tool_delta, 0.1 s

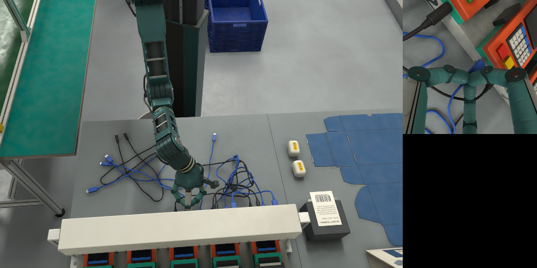R 0 1037 355, -2 82 -57, -88 -29 -38, 1, tips 0 -10 137, 5 3 135, -9 5 137. Base. Camera 1086, 4 85 52, 100 -4 0

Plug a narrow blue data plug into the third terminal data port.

R502502503500500500499t500507495i495497496m509495493 B500500500
